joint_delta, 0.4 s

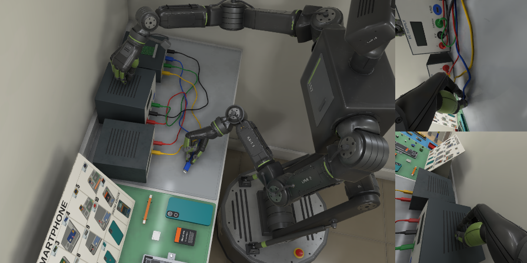R joints 67 30 -51 55 80 -64 -35, 657 -209 166, 5 5 -100, 68 73 7, 0, tips 15 38 125, 16 56 126, 6 43 74, -10 41 66, -21 39 59. L joints 21 -2 -64 87 -41 -92 17, 441 18 14, 30 72 -62, -92 39 2, 0, tips 15 -37 125, 17 -53 126, 6 -45 65, -10 -42 58, -22 -42 52. Torso joints 460. Base. Camera 562 750 1345, -10 -53 -84, -100 5 8

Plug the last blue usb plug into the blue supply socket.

R486495498489501512488500t501497500i500500500m500500499r500500500l500500500 L536506478520536463497500t501489497i501510497m500500500r499500500l500500499 T499 B500500500
